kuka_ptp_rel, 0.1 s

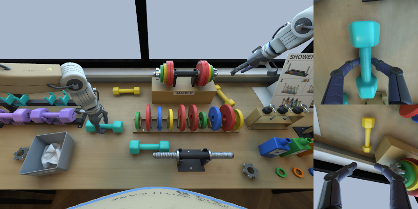R joints 106 35 -123 54 -51 23 8, 601 -395 199, 39 14 -91, -34 94 0, 41, tips 0 -29 146, 0 29 147. L joints 87 29 -114 89 -64 -2 -32, 402 255 26, 0 0 -100, 100 -4 0, 25, tips 0 20 146, 0 -21 147. Torso joints 535. Base. Head 0 52. Camera 96 -1 597, 61 0 -79, 0 -100 0

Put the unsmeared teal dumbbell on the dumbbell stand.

R: GRIP(42.0)
L: GRIP(4.7)
L: SET_thumb({thumb_x 0.0, thumb_y -2.1, thumb_z -0.8})
L: SET_index({index_x 0.0, index_y 5.4, index_z -1.4})
